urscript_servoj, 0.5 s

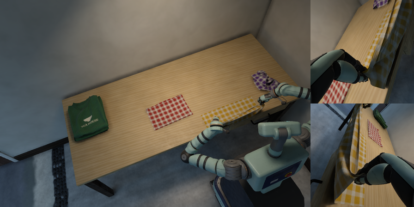R joints 75 100 -58 124 131 -57 -11, 453 -251 929, 3 -1 -100, 44 90 0, 0, tips 13 36 105, 19 41 105, 4 39 105. L joints 57 49 -13 139 113 -133 88, 432 145 947, 0 0 -100, -85 53 0, 0, tips 7 -37 104, 18 -38 104, 2 -42 107. Torso joints 151. Base. Camera -62 658 2394, 50 -12 -86, -38 -92 -9
servoj([1.3177, 1.7471, -1.0049, 2.1618, 2.2793, -0.9919, -0.1990]) # right
rq_move(255) # right
set_thumb([0.013, 0.036, 0.105]) # right
set_index([0.019, 0.041, 0.105]) # right
set_middle([0.004, 0.039, 0.105]) # right
servoj([0.9912, 0.8533, -0.2340, 2.4244, 1.9643, -2.3221, 1.5424]) # left
rq_move(255) # left
set_thumb([0.007, -0.037, 0.104]) # left
set_index([0.018, -0.038, 0.104]) # left
set_middle([0.002, -0.042, 0.107]) # left
set_torso([0.151])
set_base([0.000, 0.000, 0.0000])

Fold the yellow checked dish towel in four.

servoj([1.3123, 1.6844, -1.0107, 2.0872, 2.3008, -1.0307, -0.2706]) # right
set_thumb([0.017, 0.070, 0.087]) # right
set_index([0.014, 0.019, 0.093]) # right
set_middle([0.005, 0.028, 0.099]) # right
servoj([0.9680, 0.7616, -0.2053, 2.3144, 1.9078, -2.3502, 1.4195]) # left
set_thumb([0.017, -0.068, 0.087]) # left
set_index([0.014, -0.019, 0.093]) # left
set_middle([0.004, -0.027, 0.098]) # left
set_base([0.000, 0.000, -0.0001])
